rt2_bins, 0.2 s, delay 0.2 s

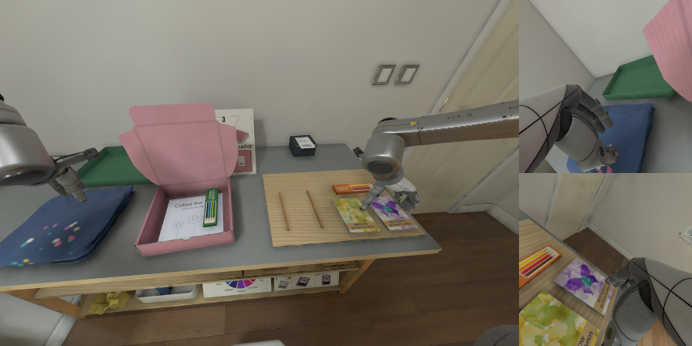R 477 -431 104, 0 1 -100, 3 -100 -1, 104, tips 8 -16 130, 24 114 134, 7 118 132, -12 119 129. L 505 449 203, 12 12 -98, -69 -70 -17, 29, tips 15 -28 134, 25 -73 135, 6 -74 136, -11 -74 131. Base. Head -5 39. Camera 140 -7 538, 77 -6 -63, -8 -100 0

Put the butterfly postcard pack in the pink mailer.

0 127 103 111 128 129 127 0 128 128 128 128 128 128 128 128 128 128 128 128 128 128 128 128 128 128 182 128 128 128 128 128 128 128 128 128 128 128 128 128 128 128 128 128
